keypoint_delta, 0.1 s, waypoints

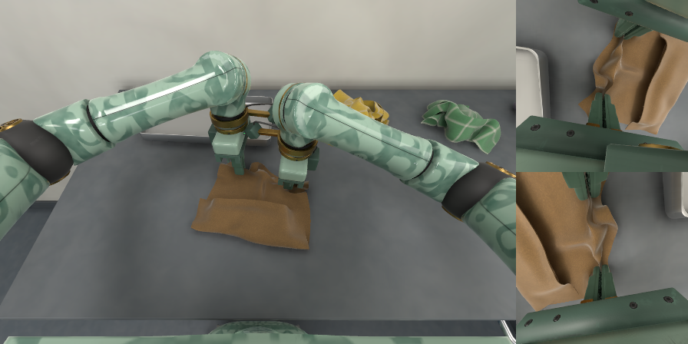R 69 444 282, 0 100 1, 17 -1 99, 2. L -41 428 311, 7 99 -12, -17 -10 -98, 2. Base. Head 0 55. Camera 1317, 0 82 57, 100 0 0

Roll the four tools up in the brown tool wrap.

R500480496499500494501500502 L500485490499499496501501504 B499500500 E502499
